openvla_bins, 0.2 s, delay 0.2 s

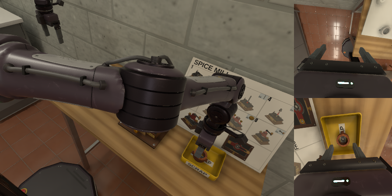R 203 184 640, -6 72 69, -57 54 -62, 62. L -476 -311 878, -7 72 69, 80 45 -39, 110. Base. Camera 625, 7 -72 -69

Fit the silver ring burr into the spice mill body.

102 91 127 128 128 129 158 128 128 128 128 128 128 255 128 128 128
